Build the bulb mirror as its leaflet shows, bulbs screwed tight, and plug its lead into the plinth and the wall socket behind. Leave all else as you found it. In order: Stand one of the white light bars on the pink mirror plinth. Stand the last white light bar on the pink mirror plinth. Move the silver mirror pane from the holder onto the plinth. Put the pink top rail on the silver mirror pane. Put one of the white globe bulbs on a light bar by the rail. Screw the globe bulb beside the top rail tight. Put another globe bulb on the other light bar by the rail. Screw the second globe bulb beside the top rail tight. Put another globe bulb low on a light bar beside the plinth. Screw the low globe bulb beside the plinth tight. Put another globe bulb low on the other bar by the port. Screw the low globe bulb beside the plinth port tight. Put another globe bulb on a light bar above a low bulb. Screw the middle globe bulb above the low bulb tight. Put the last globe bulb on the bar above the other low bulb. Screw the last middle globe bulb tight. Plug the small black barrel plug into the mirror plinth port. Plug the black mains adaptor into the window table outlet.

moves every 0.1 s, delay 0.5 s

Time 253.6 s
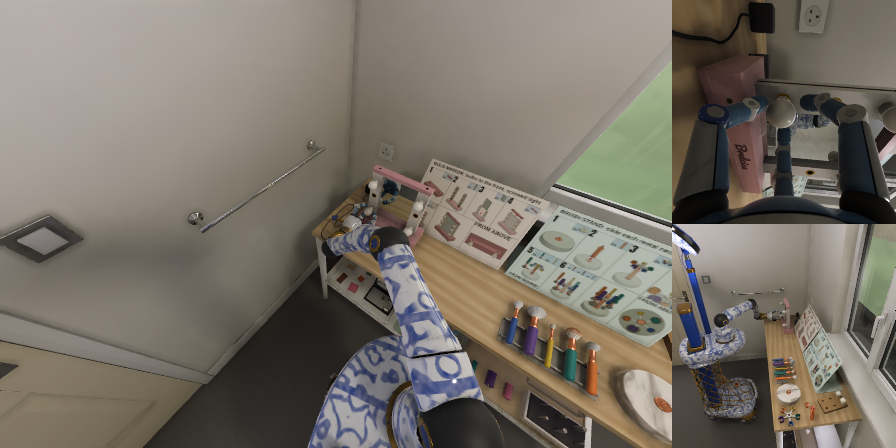C550 R533676417561507579532407483042t500471647i526515647m475515646e531612328 E522550

hold
Rt500506500i496498500m504498500
hold
Rt500506500i496498500m504498500
Rt500500499i496498500m504498500
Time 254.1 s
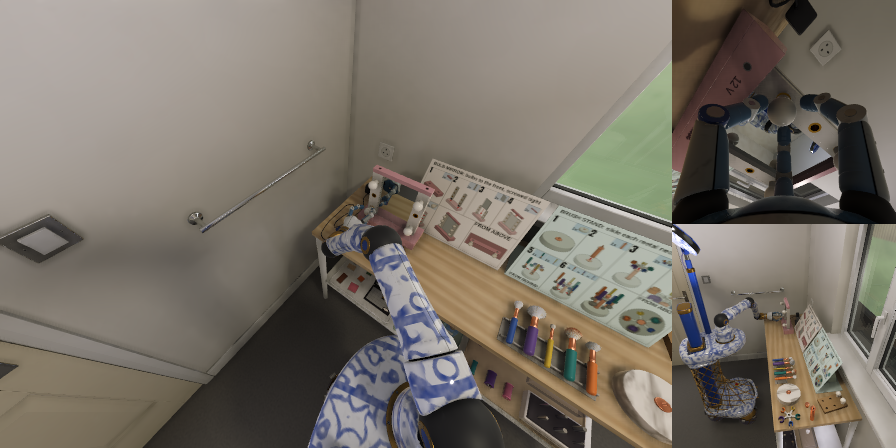C550 R533676417562507579485403521042t500471647i526515647m475515646e526609327 E522550

Ri496498500m504498500
Ri496497500m504497500
Ri498499500m504497500
Ri500500499m504497500
Rt500505499i494497498m504498498
Rt500508497i490494495m508496495
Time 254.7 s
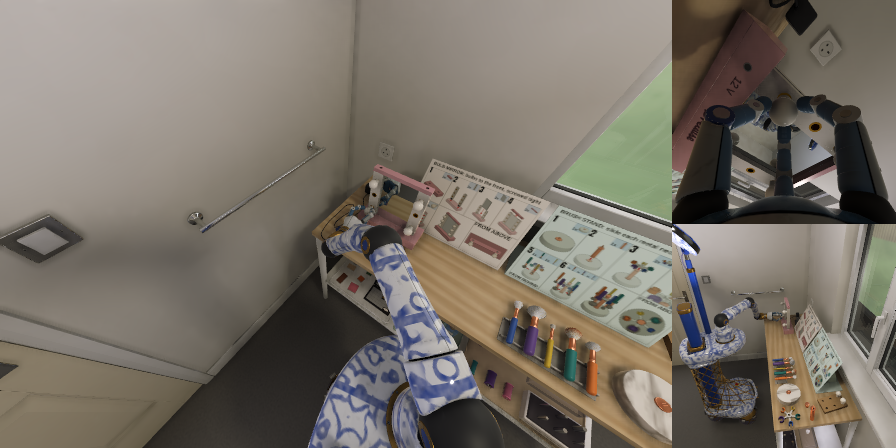C550 R533676417562507578486403521033t500475647i521512647m479512646e526609327 E522550

R500500500507501510500t500509497i489494495m509495495
R500501499521503528500
R500501499531504540500i490495496e515509504
R500501499534504544500t500509497i489494495m510494495
R500500499535504544500t500510496i488493494m511493494
R499500500535505544500t500511496i486492494m513492494
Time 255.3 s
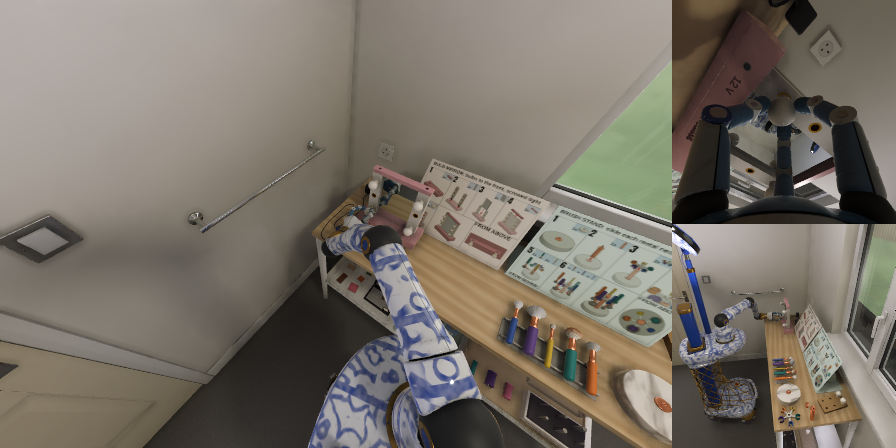C550 R534676417562507578485403520029t500474647i519510646m483510646e526609327 E522550

R499500500535505545500m513492493
R499500499535504545500i487492494
R499499499536504544500t500510496
R499499500536504544500
R499498500536504545500
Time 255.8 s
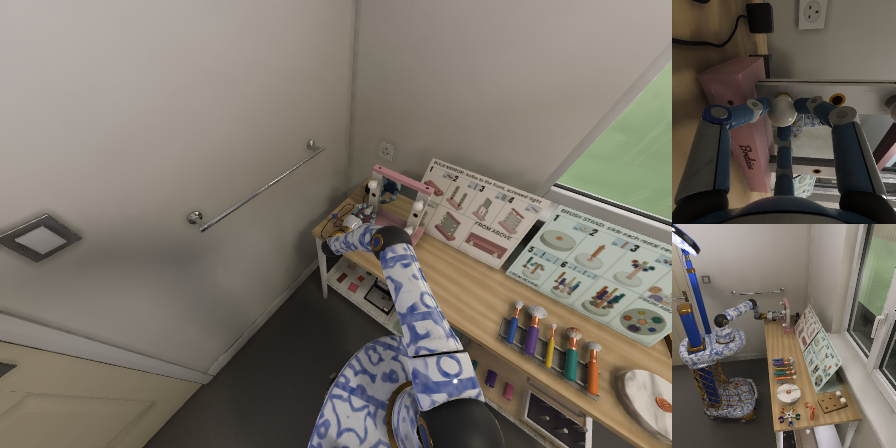C550 R534676417562508578552421467028t500475646i518510646m483510646e533612328 E522550

R499498499535505545500
R499498499535505544500i489490494m516491491
R499499499535504543500e514518498
R499499499535504544500
R500499499535504544500
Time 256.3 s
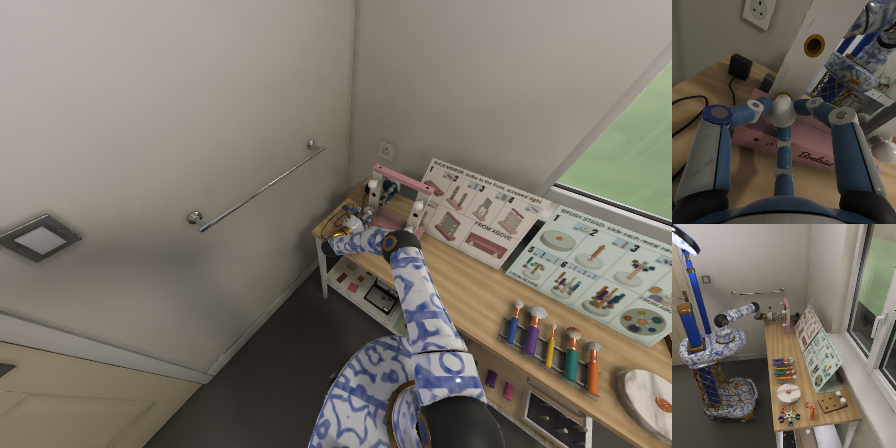C550 R534676417562508578576517438028t500476646i517512646m482511647e540617328 E522550

R499500499536505545500t500508497i486490492
R499500499535504545500
R500500499526503534500
R500500498513502517500
Rm513490492
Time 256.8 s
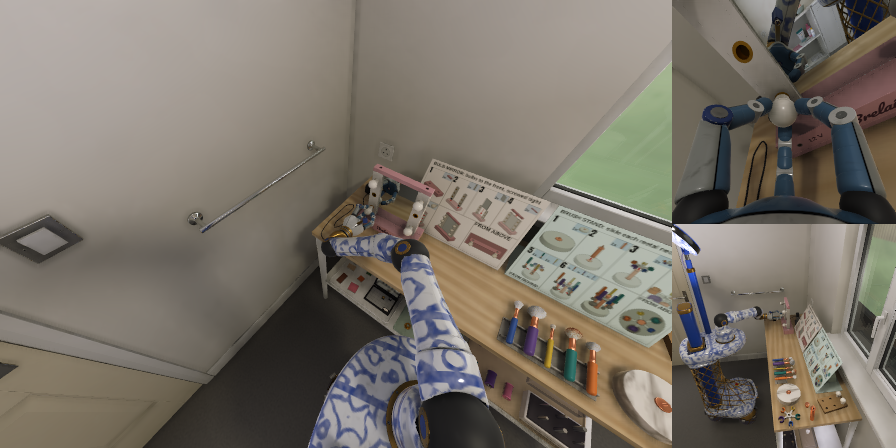C550 R533677417562508578520595475028t500477645i518512647m483512647e548626328 E522550

hold
hold
R500499499500500500500
hold
hold
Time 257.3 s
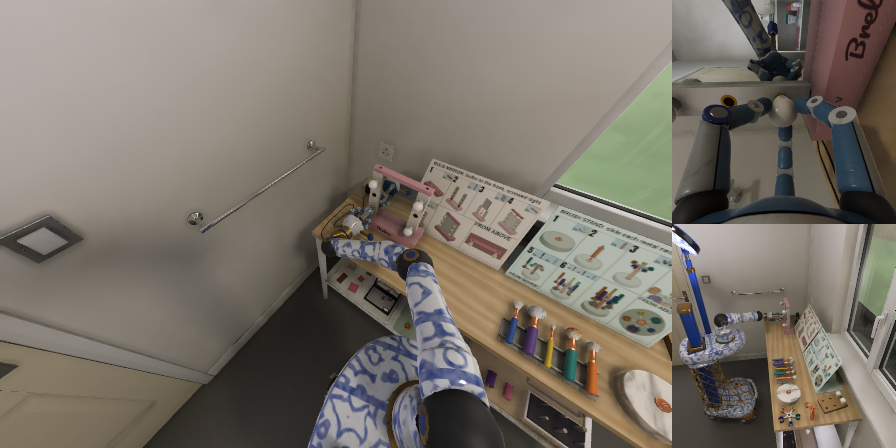C550 R534677418562508578456586526028t500477645i519511647m484512646e552634326 E522550

hold
Rt500504499i491495496m508494496
Rt500501500i498499500m501499500
Rt500499500i501500500m499500500
Rt500498500i501500500m499500500
Rt500498500i501500499m499500499
Rt500497500i502500499m498501499
Rt500497500i503501499m497501500
R500500500t500499500m497501500
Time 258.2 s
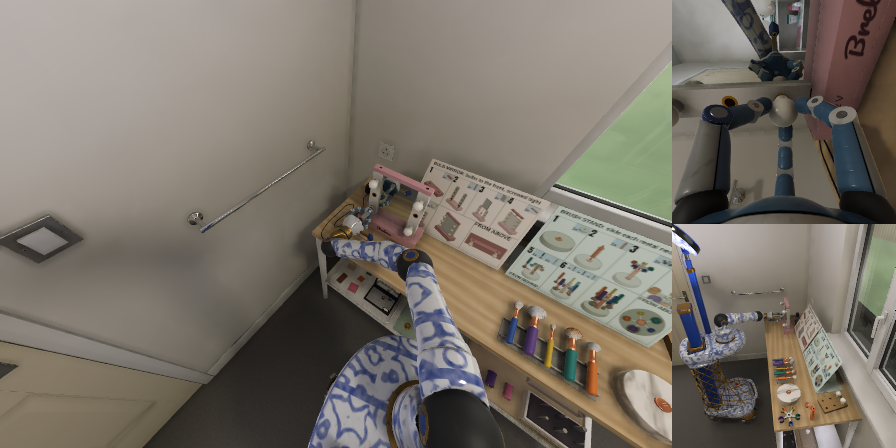C550 R534676418562508578456586527029t500476646i519512648m483512646e552634326 E522550

hold
Ri502501500m496501500
R500500500494499492500t500499500
R500499499480496475500t500498501
R499499498469495461500
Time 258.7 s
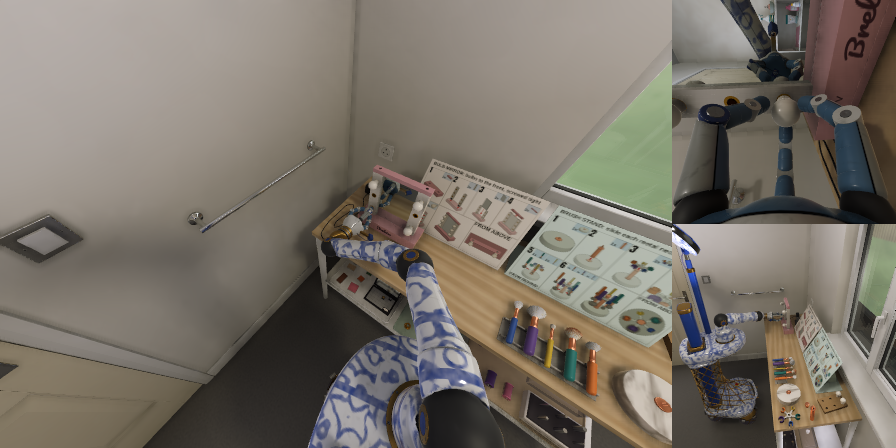C550 R534676418562508578456586527036t500473646i523514647m480514646e552634326 E522550

R500499499466495456500m499500500
R499499500465495455500
R500499499465495456500
R500499499465495457500
R500499500465495457500
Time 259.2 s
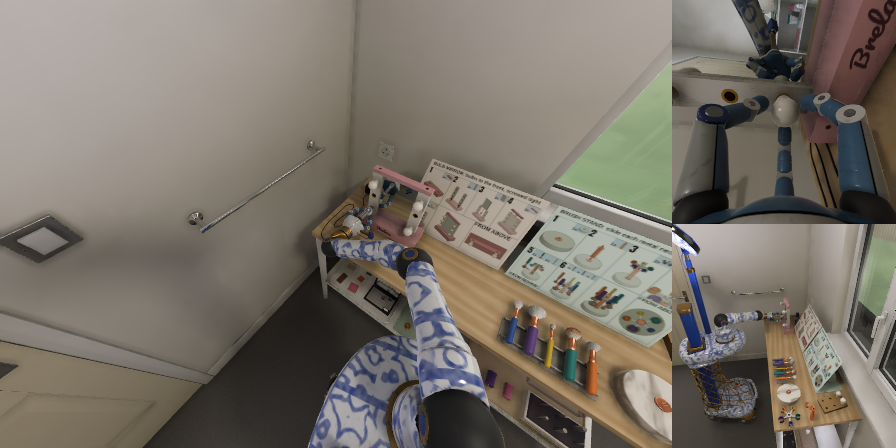C550 R534677418562508578465592519041t500472646i525515647m476515646e552632327 E522550

R499500500465495455500
R499500500465495455500
R500499499465496455500
R500500499465496456500
R499500499465495456500
